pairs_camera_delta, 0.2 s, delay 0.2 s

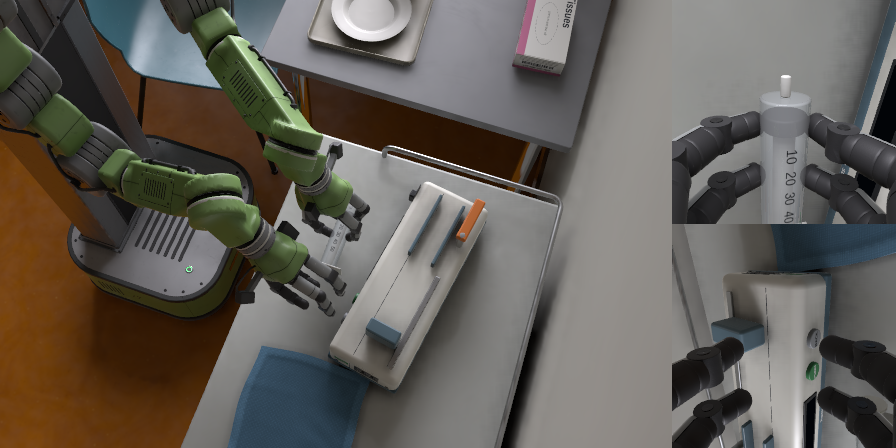R -25 116 1209, 58 58 58, -66 -8 74, 45, tips 18 -32 146, 18 30 146, -18 30 146, -18 -30 146. L 12 2 1348, 31 48 82, 89 18 -43, 23, tips 18 19 145, 18 -19 146, -18 -20 146, -18 19 146. Camera 2199, -2 -39 -92

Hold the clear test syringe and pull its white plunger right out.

R: position x=+0 y=-40 z=+16 rotation rx=-3.3 ry=+5.4 rz=+0.8 grip=-30 thumb thumb_x=+0 thumb_y=+11 thumb_z=-2 index index_x=+0 index_y=-12 index_z=-2 middle middle_x=+0 middle_y=-12 middle_z=-2 ring ring_x=+0 ring_y=+12 ring_z=-2 | L: position x=+35 y=-61 z=-26 rotation rx=-5.1 ry=+12.5 rz=+5.7 grip=-15 thumb thumb_x=+0 thumb_y=-23 thumb_z=-10 index index_x=+0 index_y=+33 index_z=-17 middle middle_x=+0 middle_y=+33 middle_z=-17 ring ring_x=+0 ring_y=-33 ring_z=-17
